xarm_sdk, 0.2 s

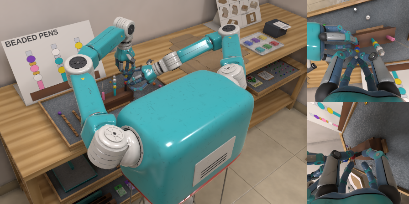R 446 -101 114, 48 69 -54, -80 10 -59, 30, tips 0 -21 123, 22 0 123, 0 22 123, -22 0 123. L 462 -80 177, -1 -1 -100, -50 87 0, 4, tips 0 9 123, 15 0 124, 0 -9 123, -6 0 122. Base. Camera -418 564 930, 56 -52 -65, -65 -76 6
right.set_servo_cartesian([446.4, -101.1, 114.3, -132.1, 36.9, -63.1])
right.set_gripper_position(202)
right.move_thumb(0.0, -21.5, 123.1)
right.move_index(21.9, 0.0, 123.3)
right.move_middle(0.0, 21.9, 123.1)
right.move_ring(-21.8, 0.0, 122.9)
left.set_servo_cartesian([461.9, -80.3, 176.6, -179.7, -0.7, -150.0])
left.set_gripper_position(27)
left.move_thumb(0.0, 8.8, 123.1)
left.move_index(15.0, 0.0, 123.7)
left.move_middle(0.0, -8.7, 122.9)
left.move_ring(-6.0, 0.0, 121.8)
base.move(0.0, 0.0, 0.0)

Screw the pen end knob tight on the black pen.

right.set_servo_cartesian([445.5, -103.1, 115.5, -132.1, 36.9, -63.1])
right.move_thumb(0.0, -22.3, 123.6)
right.move_index(22.6, 0.0, 123.3)
right.move_middle(0.0, 22.5, 123.4)
right.move_ring(-22.7, 0.0, 123.1)
left.set_servo_cartesian([462.0, -80.2, 176.1, -179.7, -0.7, -150.0])
left.set_gripper_position(0)
left.move_thumb(0.0, -2.0, 116.5)
left.move_index(-1.0, 3.0, 115.7)
left.move_middle(1.0, 4.5, 116.1)
left.move_ring(-0.4, 1.0, 119.1)
base.move(-0.2, 0.0, 0.0)
